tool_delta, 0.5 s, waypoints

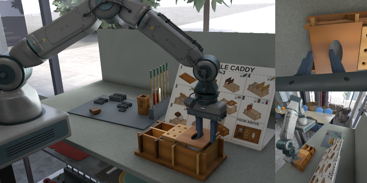R 189 436 807, 0 100 0, -76 0 65, 34. Base. Camera 1345, -2 32 95, 100 7 0

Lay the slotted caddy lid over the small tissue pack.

R500502512500500500466 B500500500
